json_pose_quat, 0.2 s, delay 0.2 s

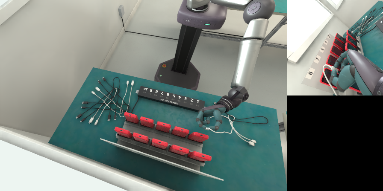R 794 190 189, 100 3 -2, 3 -99 -11, 2, tips 19 34 107, 18 56 109, 7 45 63, -10 43 56, -22 42 51. Base. Camera 985 17 754, -41 -21 -89, -35 93 -6
{"arm": {"position": [0.794, 0.190, 0.189], "rotation": [0.051, -0.713, 0.027, -0.699], "gripper": 0.002, "thumb": [0.019, 0.034, 0.107], "index": [0.018, 0.056, 0.109], "middle": [0.007, 0.045, 0.063], "ring": [-0.010, 0.043, 0.056], "little": [-0.022, 0.042, 0.051]}, "base": [0.000, 0.000, 0.000]}

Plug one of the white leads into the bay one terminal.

{"arm": {"position": [0.811, 0.185, 0.167], "rotation": [0.045, -0.709, 0.034, -0.703], "gripper": 0.000, "thumb": [0.020, 0.054, 0.093], "index": [0.022, 0.037, 0.096], "little": [-0.021, 0.041, 0.052]}}
